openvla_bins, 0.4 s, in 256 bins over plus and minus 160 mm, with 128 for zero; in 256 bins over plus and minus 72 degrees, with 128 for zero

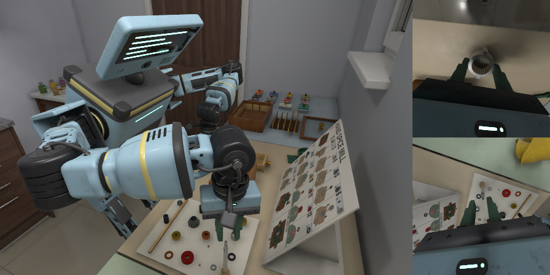R 47 205 492, 2 88 47, -99 7 -9, 25. L 13 82 987, 2 88 47, 53 -41 74, 54. Base. Camera 577, -3 -88 -48

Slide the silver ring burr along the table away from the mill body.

128 128 128 128 128 128 59 129 133 131 128 128 128 100 128 128 128
